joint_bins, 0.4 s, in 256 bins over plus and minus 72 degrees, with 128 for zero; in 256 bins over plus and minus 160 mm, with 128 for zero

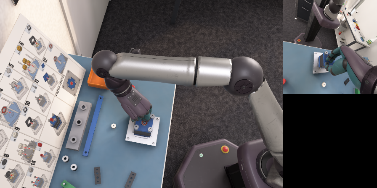R joints 51 53 36 52 -10 114 -149, 473 -276 116, 0 0 -100, -62 78 0, 13, tips 15 32 124, 24 60 125, 6 60 125, -10 42 56, -22 42 51. Torso joints 610. Base. Camera 584 14 925, -15 -40 -91, -97 24 6

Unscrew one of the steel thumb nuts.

147 109 121 159 165 80 186 41 128 128 128 128 129 128 128 129 128 128 126 131 128 127 132 128 128 128 128
